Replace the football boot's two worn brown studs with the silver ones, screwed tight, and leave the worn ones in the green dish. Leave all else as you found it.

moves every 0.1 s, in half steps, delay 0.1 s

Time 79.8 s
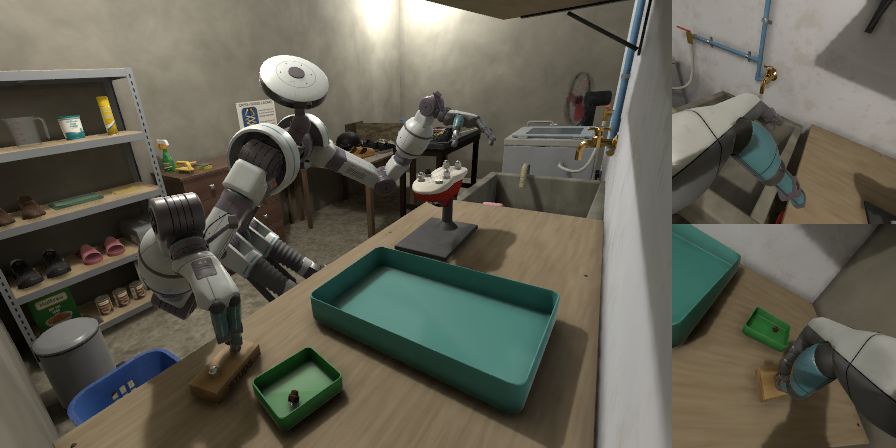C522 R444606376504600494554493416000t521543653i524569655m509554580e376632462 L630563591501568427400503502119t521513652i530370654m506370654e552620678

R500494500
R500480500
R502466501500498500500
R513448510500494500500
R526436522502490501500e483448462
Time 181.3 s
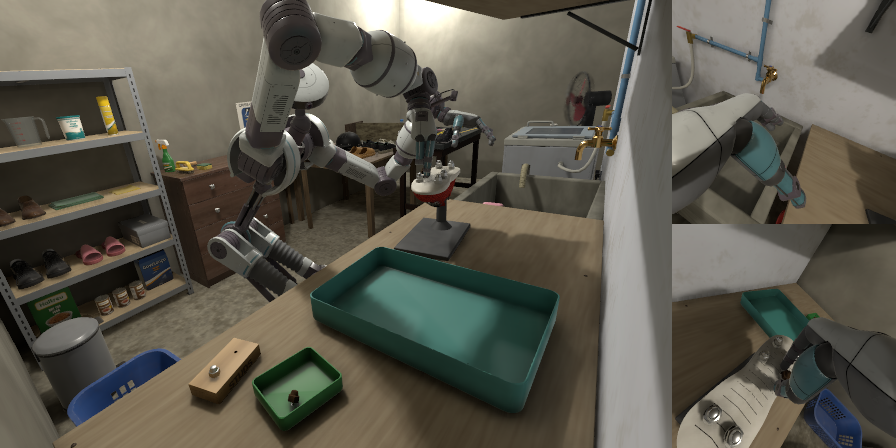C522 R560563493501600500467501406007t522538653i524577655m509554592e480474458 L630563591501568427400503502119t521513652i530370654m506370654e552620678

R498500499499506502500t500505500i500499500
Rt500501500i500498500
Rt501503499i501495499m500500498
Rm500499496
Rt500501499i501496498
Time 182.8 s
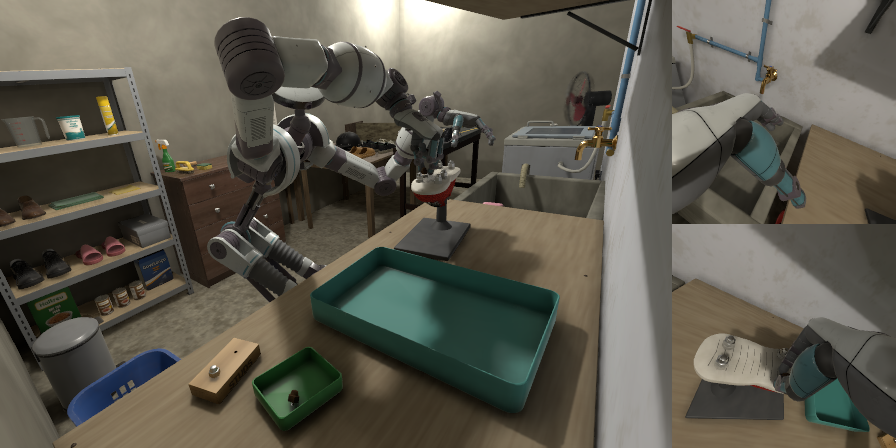C522 R560563493499600500577500436000t525542653i525570654m509555579e455492434 L630563591501568426400503502119t521513652i530370654m506370654e552621678

R500498493501402498500t496506498m500501499
R502498492501408498500i500499500e442594445
R503500490501414498500
R504500489501418498500
R505500491503420499500t494508498
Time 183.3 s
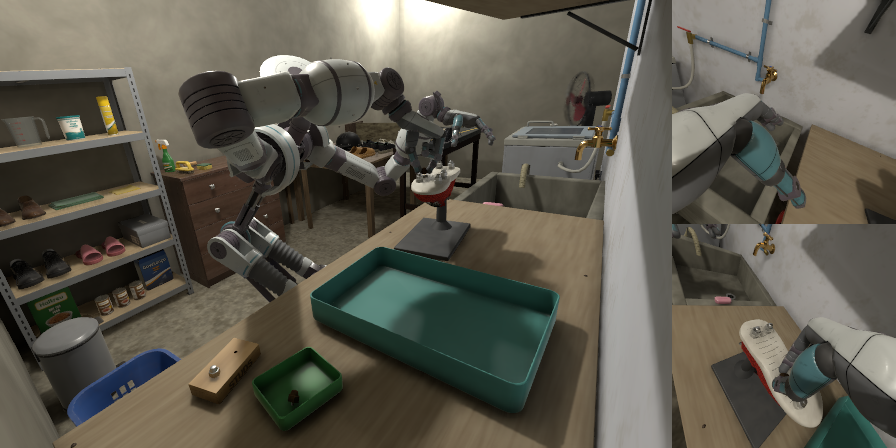C522 R560563493499600499600501504003t526540653i525570654m509556578e443509423 L630563591501568426400503502119t521513652i530370654m506370654e552620678

R508500491503420499500
R508500491503418499500e514540487
R508500491501418498500t493508497e530534492
R510502492500418500500t496508498i501496499
R511502493500418500500t496507498i500497499
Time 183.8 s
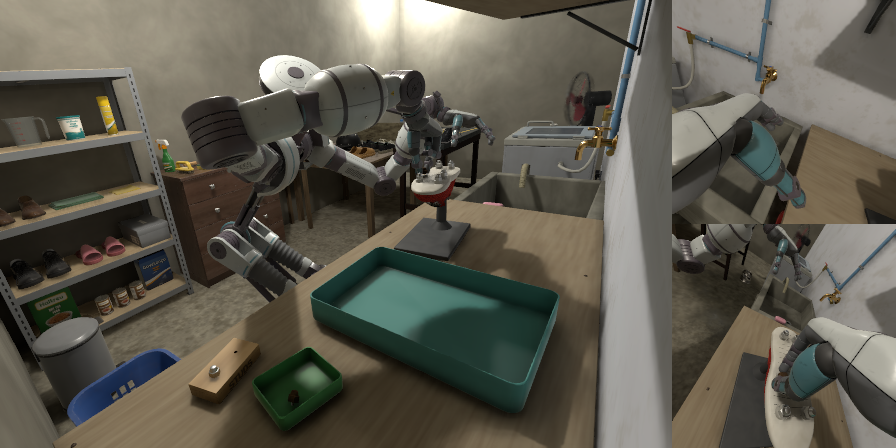C522 R559563493500600499573500569004t526540653i524571654m509556578e444519419 L630563591501568427400503502119t521513652i530370654m506370654e552621678

R510502494502438501500t498503499i500498499
R510502494502466501500t499500500i500499500
R506502497502504501500t499500500i500500499
R501500498500536500500t499500500i500501500
R498498499500560500500t499500500
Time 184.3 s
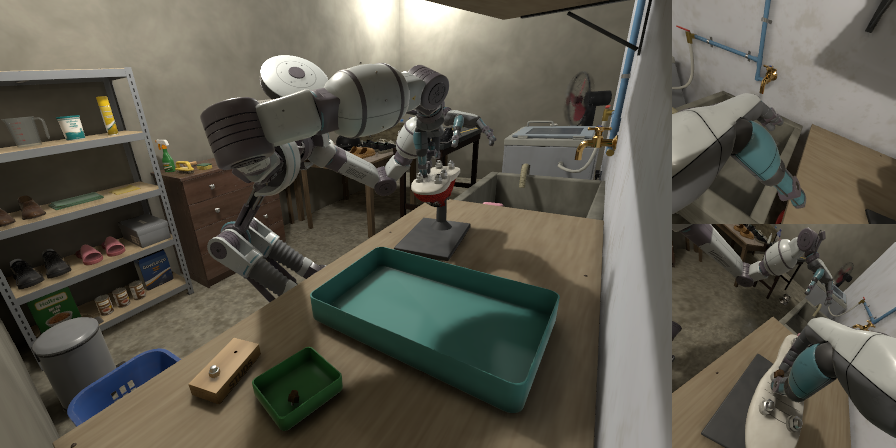C522 R561563493500600500550500587006t527538654i524572654m509556578e452520420 L630563590501568427400503502119t521513652i530370654m506370654e552620678

R497498501500572500500t500498499i500503500
R500500500500578500500t501497499i500503500e459488499
R500500500501580498500
R500500500501580498500t501499500
R499498502499580497500
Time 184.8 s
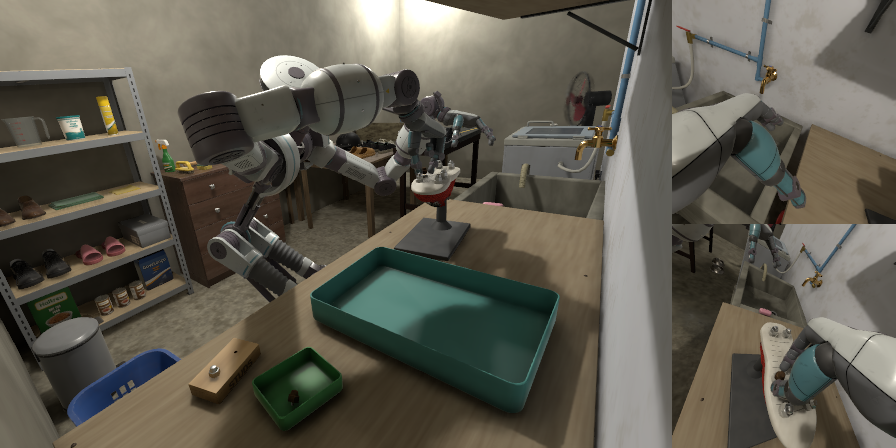C522 R560564492499600501592501538012t526533653i524576654m509556578e442517420 L630563591501568426400503502119t521513652i530370654m506370654e552621678

R499498502498580499500e508452518
R499500502498582499500t500501500
R499502502500584500500t500501500
R499500502498588499500e552418546
R500500500497594501500
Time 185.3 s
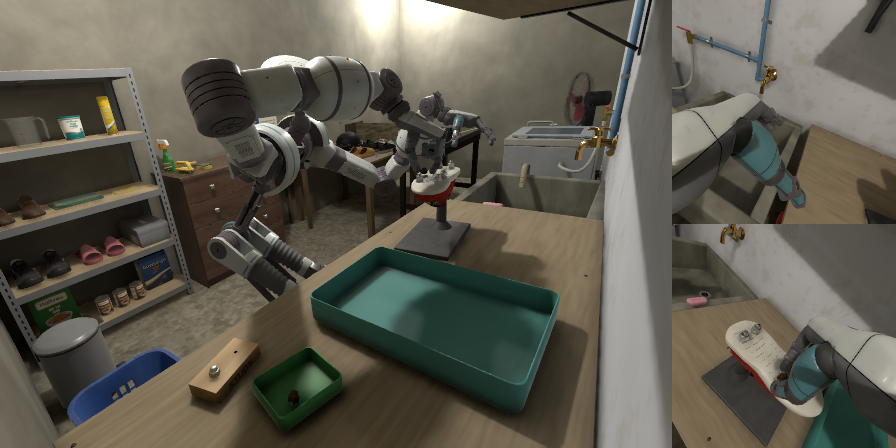C522 R560563492500600502594501467012t526534653i524576654m509556578e444504425 L630563591501568427400503502119t521513652i530370654m506370654e552621678

R499500502499602502500m500500501
R501502503499610502500t497502500i499502500m500499506
R501500503496616502500t496502500i499503501m500500507e603410597
R501500503496616502500t496501500i499503501m500500506
R501502503498616503500m499501505
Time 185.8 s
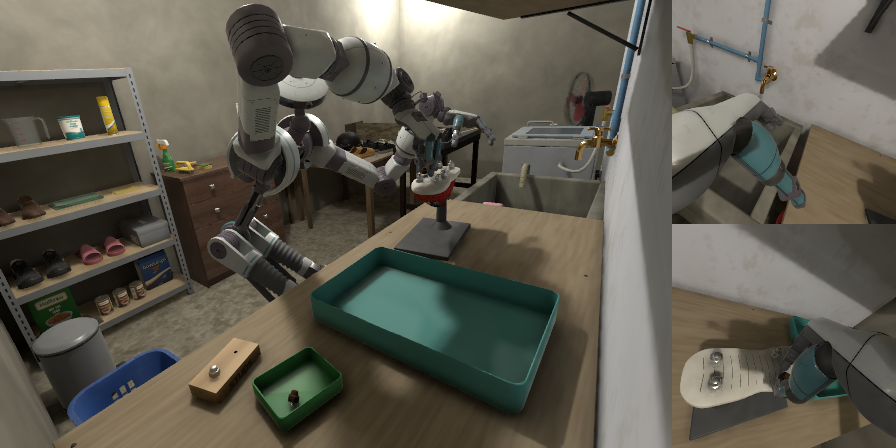C522 R560563493501600501518501402011t523536653i523579655m509556585e469478449 L630563591501568427400503502119t521513652i530370654m506370654e552620678

R500502500498614503500t498501500i500499500m499499508e588470575
R499500502498584503500t499505500i501495500e564494542
R500502500498546503500i500494500
R498500499501518503500t500505500i500499500
Rt500501500i500497499
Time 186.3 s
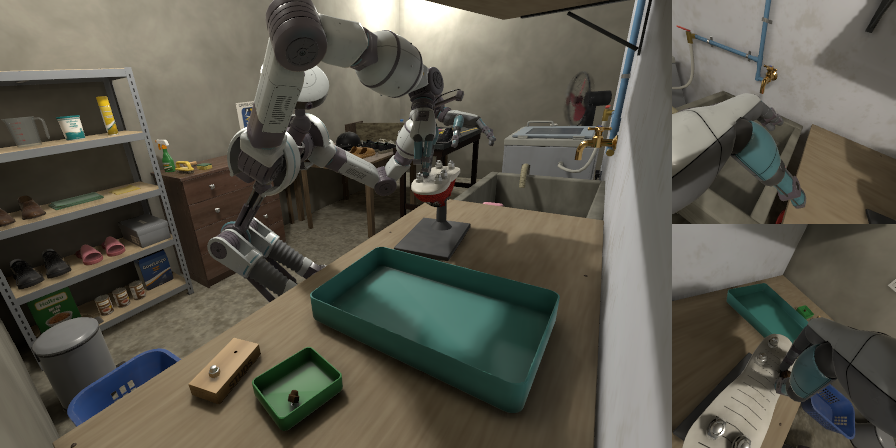C522 R560563492501600500459500409005t522540653i524576655m508555593e481475458 L630563590501568427400503502119t521513652i530370654m506370654e552620678

Rt500503499i501495498m500500499
Rt500505498i501491498m500499496
Rt500506498i501491498
Rm500500496
Rt500504499i501493498m500500497
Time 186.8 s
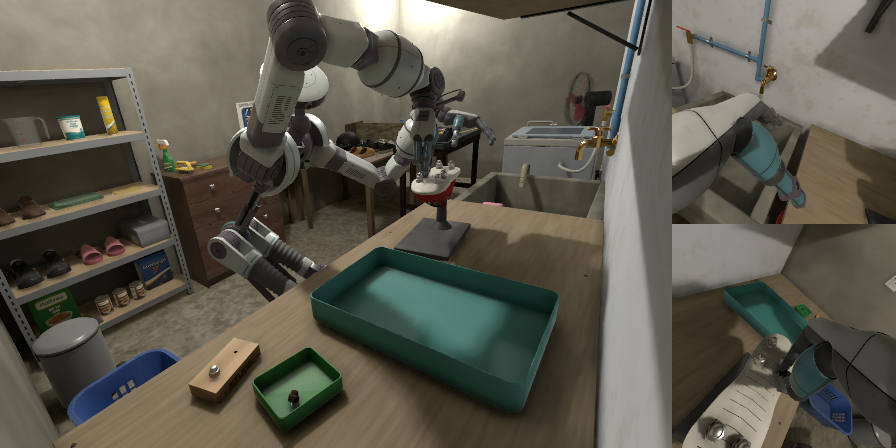C522 R560563492500600500458500409001t521543652i524575655m508554589e482475459 L630563590501568427400503502119t521513652i530370654m506370654e552621678

Rt500502499i500497499m500500499
Rt500499500i500501500m500500502
hold
Rt500499500i500501500
Rt500499500
Rt500497500i500502499
Ri499503499
hold
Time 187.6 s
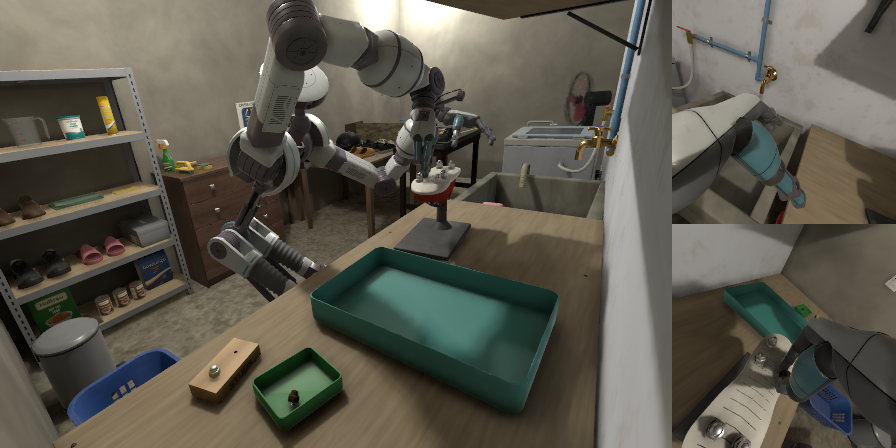C522 R560563493500600500458500409006t521540652i524578655m508554590e482475459 L630563591501568427400503502119t521513652i530370654m506370654e552621678

hold
Rt500499500m500500501
R498500499t500498501m500500502e500506496
R496500500m500500502e500506493
R494500499m500500502
R493500500t500499500
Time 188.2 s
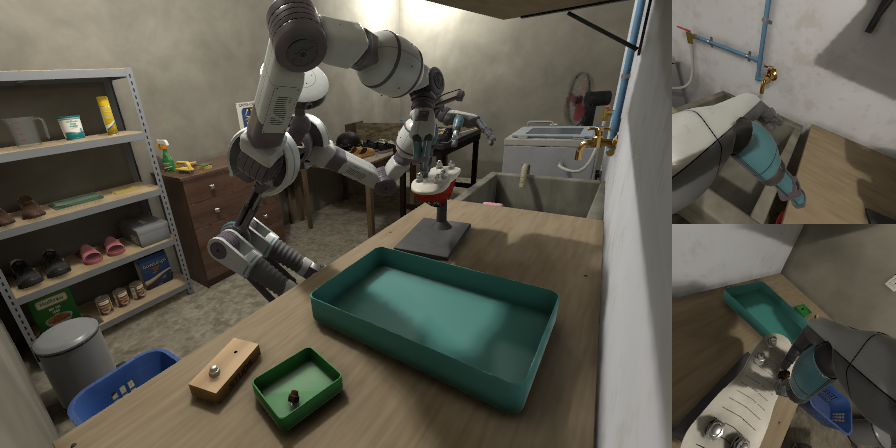C522 R559563493500600500458500409010t521537653i523580654m508554592e482475458 L630563591501568427400503502119t521513652i530370654m506370654e552620678

R495500501
hold
Rt500501500
Rt500505500i500497500
hold
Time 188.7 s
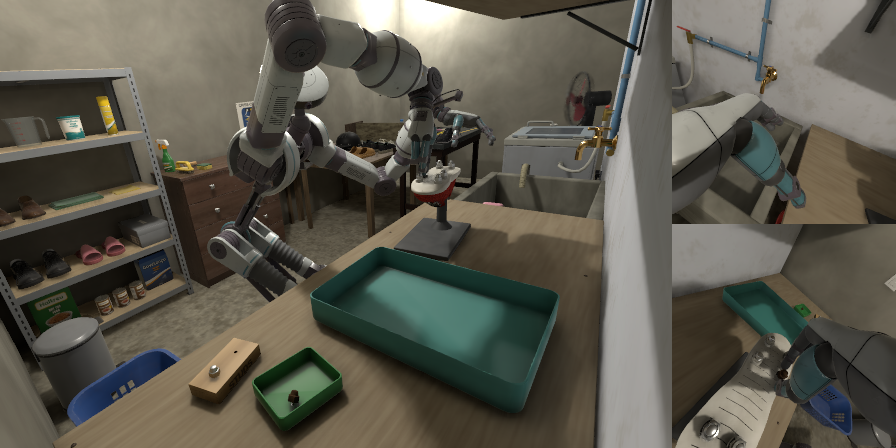C522 R558563493500600500458500409010t521537653i523580654m508554593e481475458 L630563591501568427400503502119t521513652i530370654m506370654e552620678

Rt500505500i500496500
Rt500499500i500496500
Rt500499500
Rt500501500i500501500
Rt500505499i500498499m500500499
Rt501509498i501494498m500500496
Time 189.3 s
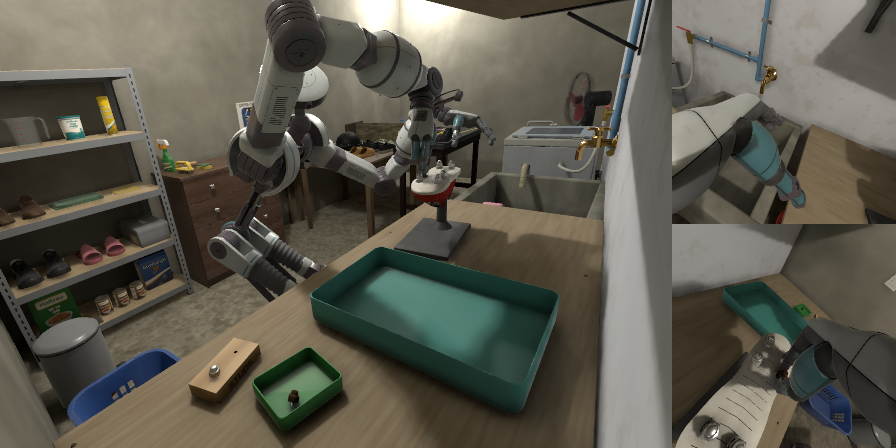C522 R558563493500600500458500409005t521540654i524576655m508554593e481475458 L630563591501568427400503502119t521513652i530370654m506370654e552620678

Rt501509497i501493498
Rm500500496
Rm500500496
Rm500500496
Rm500500496
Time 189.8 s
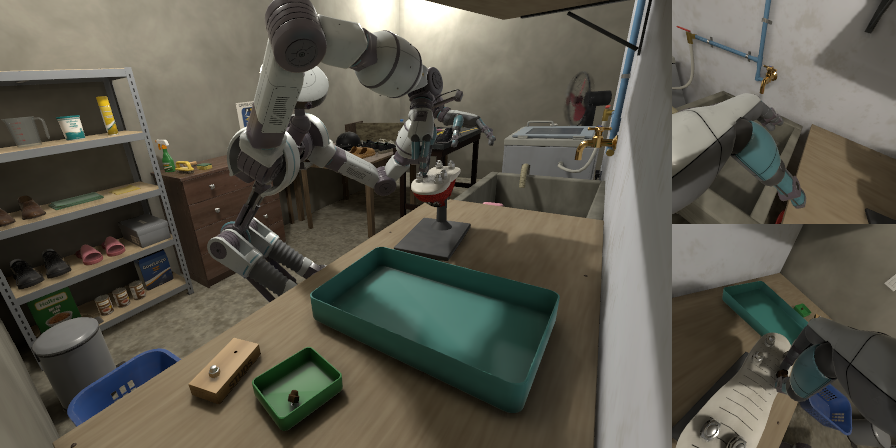C522 R558563493500600500458500409003t521542653i524575654m508555587e481475458 L630563591501568427400503502119t521513652i530370654m506370654e552620678

Rm500500496
hold
Rm500500496
R500500500500498500500
R500498500500480500500t501509498i501493498m500501497
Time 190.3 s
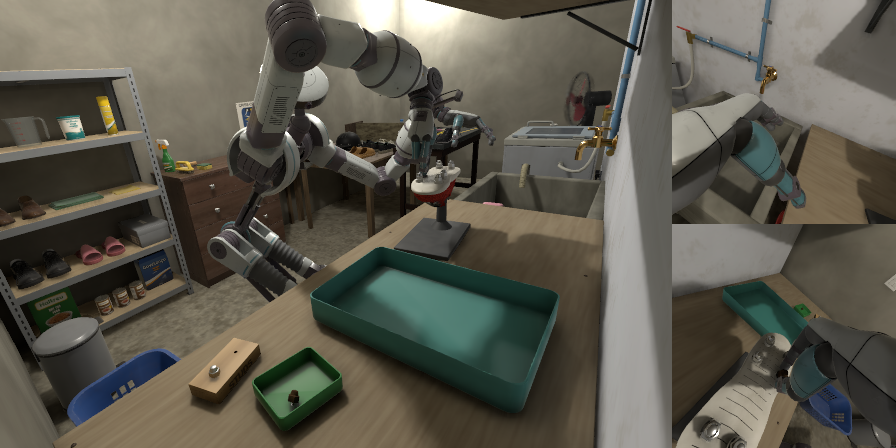C522 R558563493500600500458500409003t521542653i524575654m509555581e481475458 L630563591501568427400503502119t521513652i530370654m506370654e552620678

R498498499500458500500
R499498497498430499500e455516458
R499498497499406497500
R499498497501394498500
R499498497501390498500e411564415
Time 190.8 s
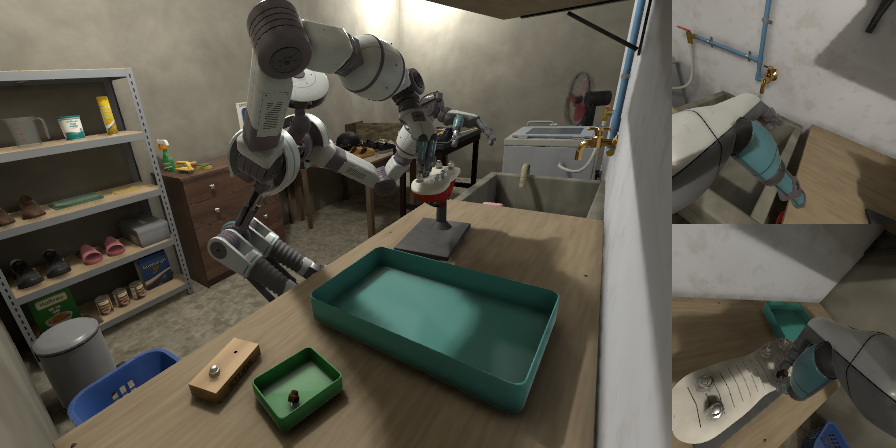C522 R558563493500600500522500402003t521542653i524575654m509556579e469480446 L630563591501568426400503502119t521513652i530370654m506370654e552621678

R501498498501390498500
R501498498501390498500
R501496498499396497500
R501498498501400498500e422602431
R501500498501406498500
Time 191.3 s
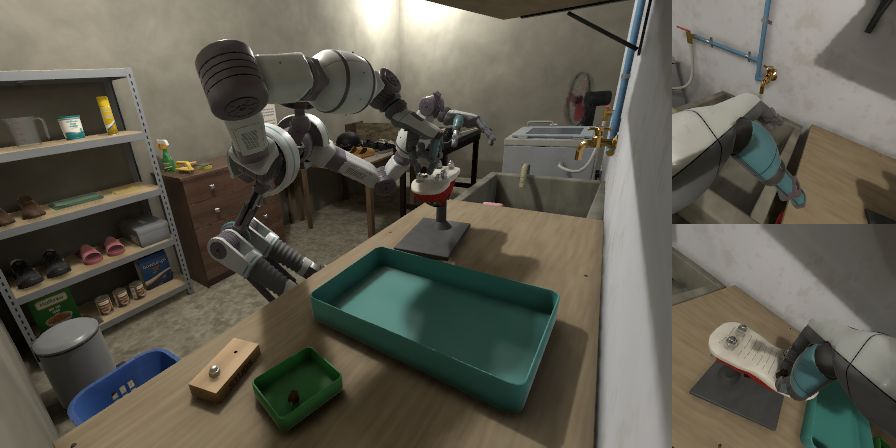C522 R558563493499600499592500460003t520542653i524575654m509556579e448501427 L630563591501568426400503502119t521513652i530370654m506370654e552621678

R502502497503412499500
R503500499503416499500
R503500499503418499500
R503500499503418499500e495552481
R503500499503418499500
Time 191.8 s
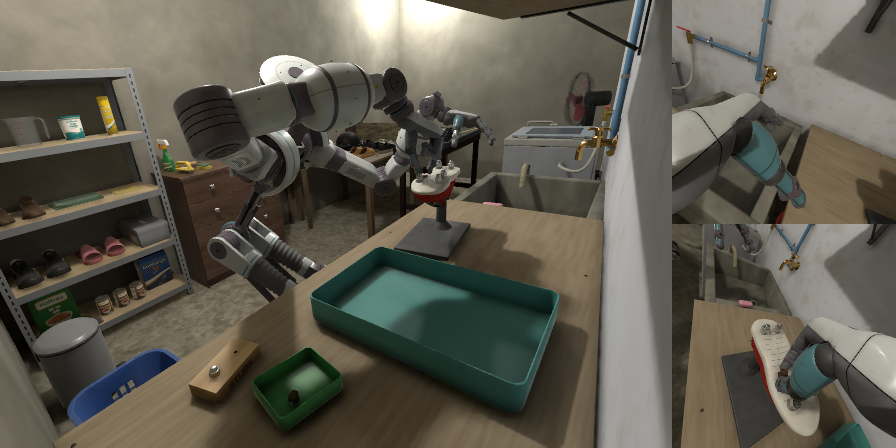C522 R559563493500600499594501535002t520543653i524575654m509556579e440517420 L630563591501568426400503502119t521513652i530370654m506370654e552621678

R503502499502420501500
R503500499502420501500
R502500501503416502500
R502500501502410504500
R502502504501406503500e582500514
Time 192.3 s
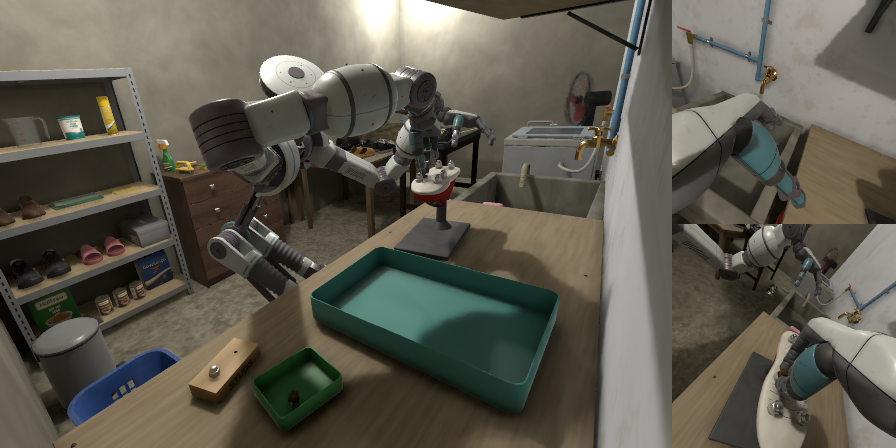C522 R559563493501600500553500585002t521543653i524575654m509556579e447520419 L630563591501568427400503502119t521513652i530370654m506370654e552620678

R502502504499398502500
R502502504501404503500
R502498504501434503500
R501498503500468504500t503508498
hold
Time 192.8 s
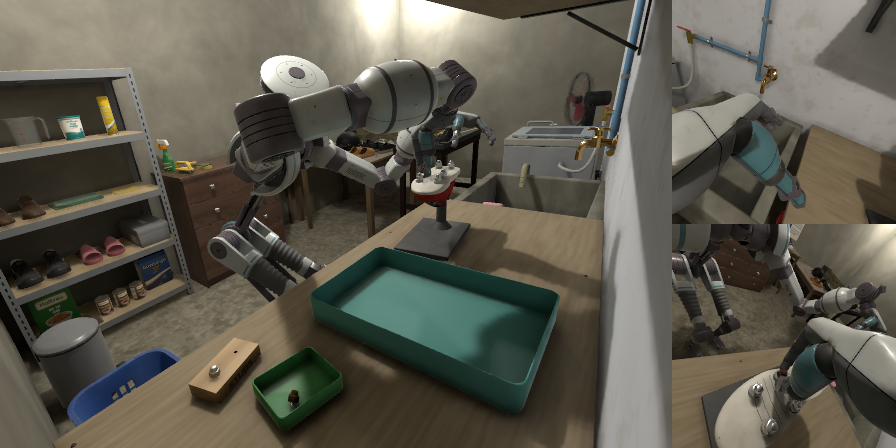C522 R559563493501600500483500599002t521542653i524574654m509556579e466519424 L630563591501568427400503502119t521513652i530370654m506370654e552621678

R499498502
R500498500
R500498500500500500500
hold
hold
hold
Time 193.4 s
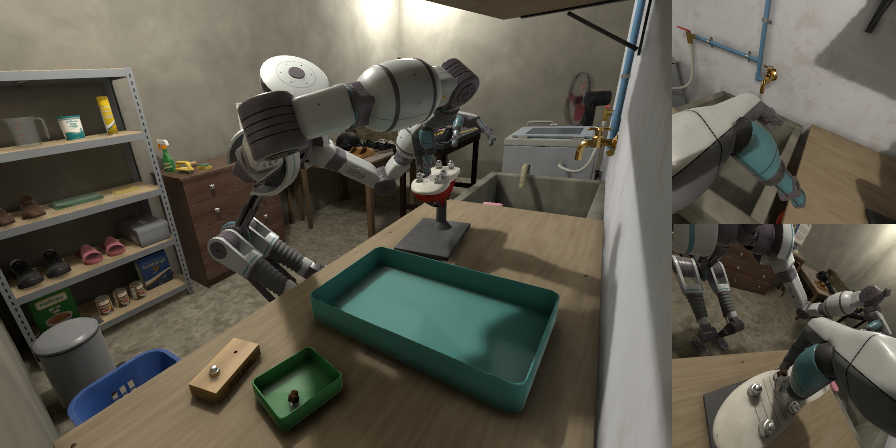C522 R559562493500600500481500598002t522542653i524575654m509556579e468519424 L630563591501568427400503502119t521513652i530370654m506370654e552621678

R500494500
R498486499
R495470497499504497500
R486456492497510494500
R462444478494516490500
R438442464493520489500e413512475
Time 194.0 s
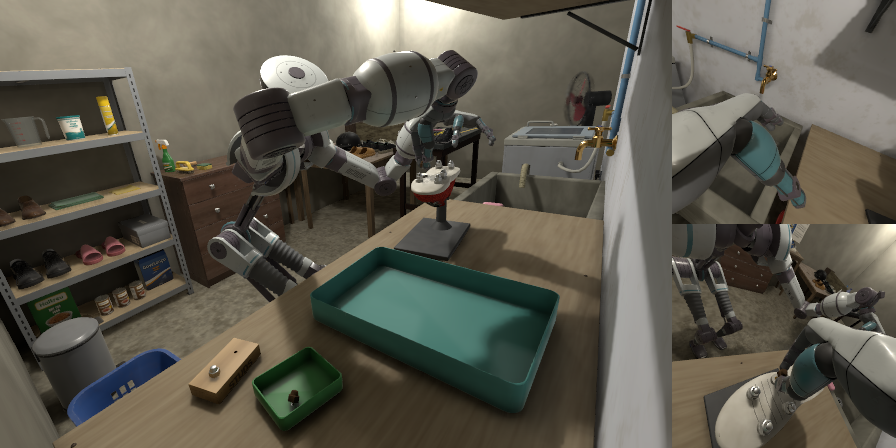C522 R558557492502600499484501599002t522542653i524575654m509556579e466517424 L630563591501568426400503502119t521513652i530370654m506370654e552621678

R420446451494522487500
R413454442495522485500
R412464437494522487500
R411474434494522487500
R415490427494524487500
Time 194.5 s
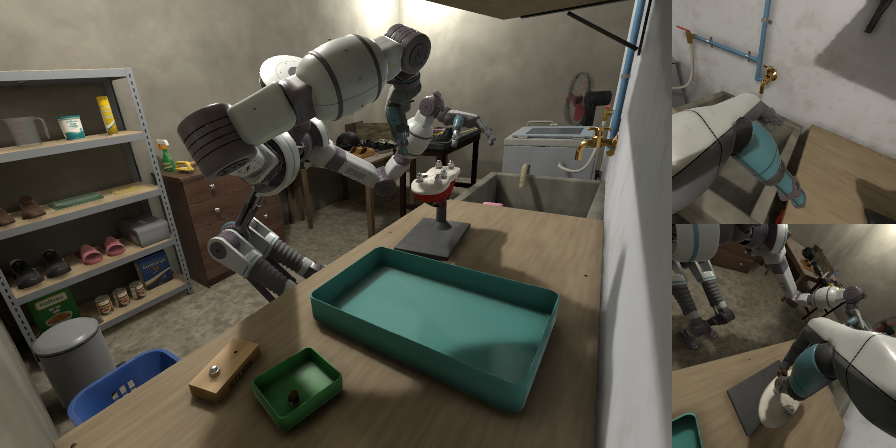C522 R539544479513599492503508600002t522542653i524575654m509556579e439524418 L630563591501568426400503502119t521513652i530370654m506370654e552621678

R419506420492524486500
R424520416491524488500
R428530416491522488500
R433538417494522487500
R437544417494524487500
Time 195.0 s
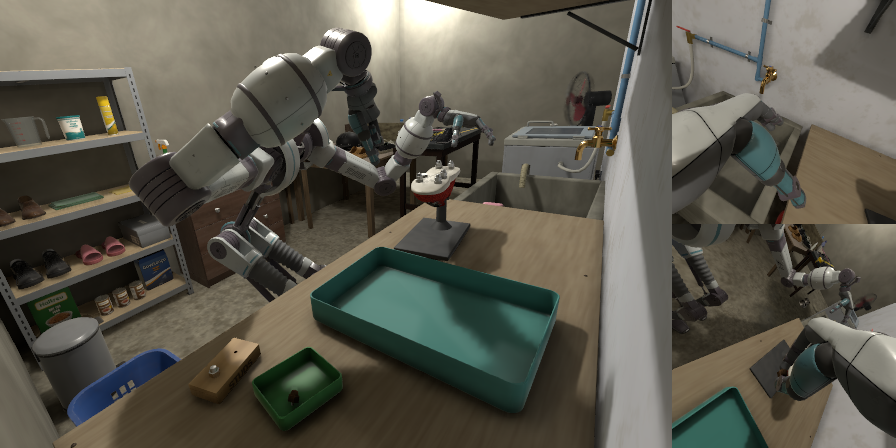C522 R519546459523596482525512596002t522542653i524575654m509556579e413546415 L630563591501568426400503502119t521513652i530370654m506370654e552621678

R441550415491524488500e422598522
R445554417491524488500
R445556417491524488500
R445556419492524486500
R446556418492524486500
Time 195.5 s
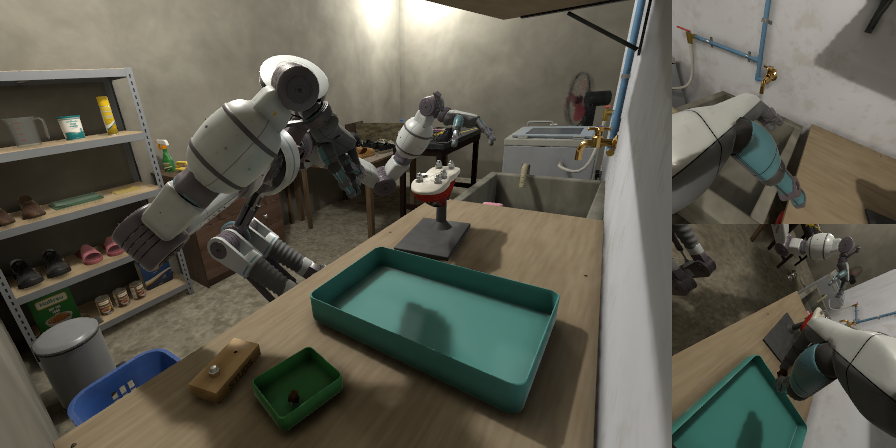C522 R502561435530590469549513586002t522542653i524575654m509556579e389578424 L630563591501568426400503502119t521513652i530370654m506370654e552620678

R446556418492524486500e438584550
R446556418491524488500
R445556419491522488500
R446556418492522486500
R447558416492524486500
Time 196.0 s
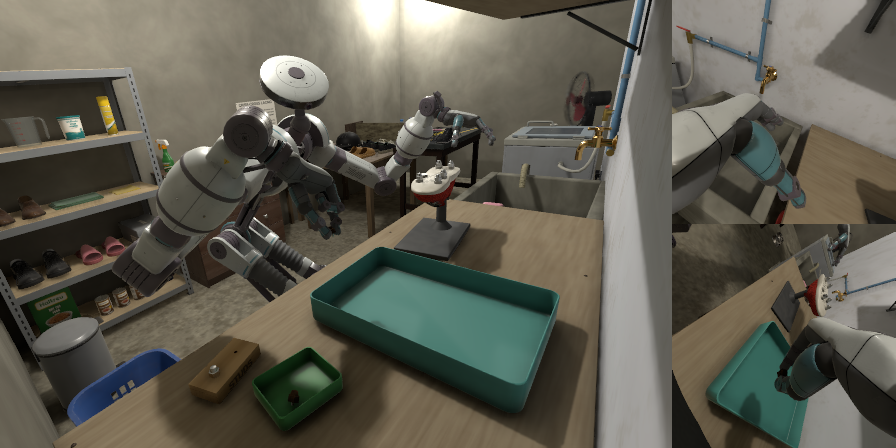C522 R490574415533585458565511575002t522542653i524575654m509556579e378595435 L630563591501568426400503502119t521513652i530370654m506370654e552621678

R446558418491524488500
R448556419489524487500e465560560
R448556419490524485500e469556561
R448556419492524486500
R448556419492524486500
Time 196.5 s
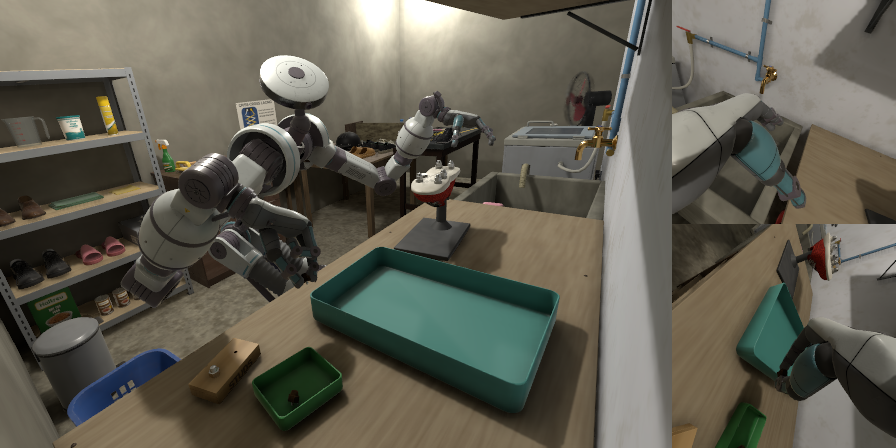C522 R477588394534577446581506559002t522542653i524575654m509556579e368613450 L630563591501568426400503502119t521513652i530370654m506370654e552621678

R452552423491522488500
R460542437493518489500
R472530453495514493500
R485516475496508495500
R496506491
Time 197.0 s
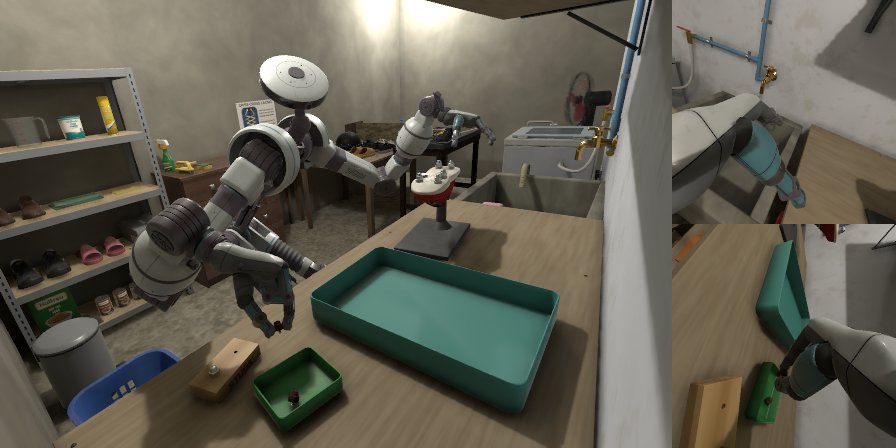C522 R465601375531570436590500543002t522542653i524575654m509556579e366625462 L630563591501568427400503502119t521513652i530370654m506370654e552621678

R501500498
R501500498t501508498i501493498
hold
hold
hold
